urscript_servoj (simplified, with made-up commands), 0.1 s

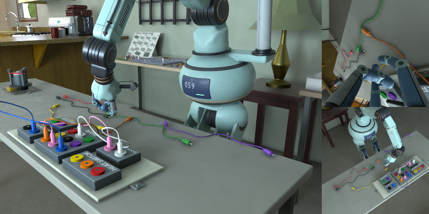R joints -4 53 87 -28 61 8, 438 -69 783, -38 -42 -82, 87 16 -48, 23, tips 0 29 102, 13 8 146, -13 7 146. Torso joints 271. Base. Camera 977 730 1068, -67 -68 -28, -71 70 -1
servoj([-0.0647, 0.9229, 1.5214, -0.4806, 1.0641, 0.1420])
rq_move(213)
set_thumb([0.000, 0.029, 0.102])
set_index([0.013, 0.008, 0.146])
set_middle([-0.013, 0.007, 0.146])
set_torso([0.271])
set_base([0.000, 0.000, 0.0000])

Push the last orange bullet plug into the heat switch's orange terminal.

servoj([-0.0450, 0.9963, 1.4160, -0.3892, 1.2045, 0.0269])
set_base([0.000, 0.000, -0.0001])
